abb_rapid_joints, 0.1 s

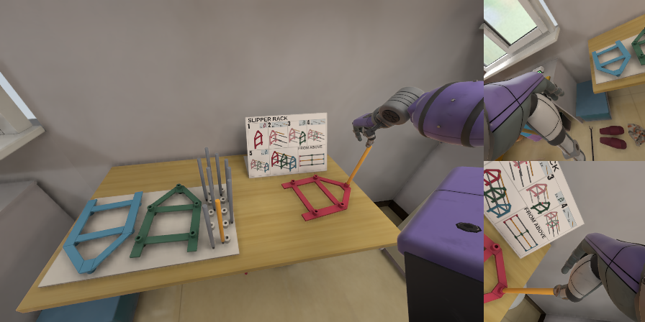R joints 83 106 -75 88 60 -44 15, 341 -723 258, -15 -45 -88, 93 -36 3, 13, tips 15 27 125, 15 67 126, 7 44 74, -10 40 66. L joints -1 61 72 125 83 -105 7, 295 456 366, 0 0 -100, -100 0 0, 96, tips 15 12 123, 21 -106 124, 4 -106 125, -13 -107 122. Torso joints 469. Base. Head -34 38. Camera 140 -48 590, 65 -44 -62, -56 -83 0
T_ROB_R: MoveAbsJ [82.5,105.6,-74.6,88.4,60.5,-43.5,14.7], vmax, fine, tool0;
T_ROB_R: g_MoveTo 13.0;
T_ROB_R: Set_thumb [15.1,27.3,124.7];
T_ROB_R: Set_index [15.0,66.9,125.8];
T_ROB_R: Set_middle [6.5,43.6,73.9];
T_ROB_R: Set_ring [-10.0,40.1,66.0];
T_ROB_L: MoveAbsJ [-1.3,60.5,71.8,125.2,83.2,-105.2,7.2], vmax, fine, tool0;
T_ROB_L: g_MoveTo 96.0;
T_ROB_L: Set_thumb [15.0,12.0,123.1];
T_ROB_L: Set_index [21.1,-105.7,124.2];
T_ROB_L: Set_middle [4.0,-106.2,125.3];
T_ROB_L: Set_ring [-12.6,-106.9,121.5];
Set_torso [469.2];
Set_base [0.0,0.0,0.0];
Set_head [-34.0,38.0];

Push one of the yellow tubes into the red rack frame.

T_ROB_R: MoveAbsJ [84.3,104.8,-71.9,79.0,80.4,-44.5,-1.1], vmax, fine, tool0;
T_ROB_R: Set_thumb [15.2,27.2,124.7];
T_ROB_R: Set_index [14.9,66.2,125.8];
T_ROB_R: Set_middle [6.5,43.7,73.8];
T_ROB_R: Set_ring [-10.0,40.1,66.1];
Set_base [0.0,-0.2,0.0];
